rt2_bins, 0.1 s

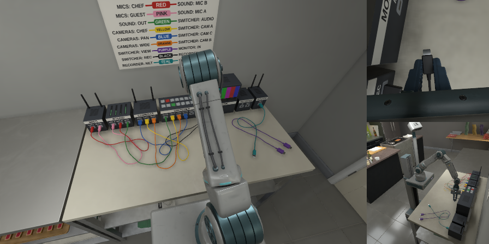R 613 -146 65, 11 -41 -90, -96 -27 1, 16. Base. Camera 1 134 737, 66 -13 -74, -20 -98 0

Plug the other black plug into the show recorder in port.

0 127 121 132 128 128 137 255 128 128 128
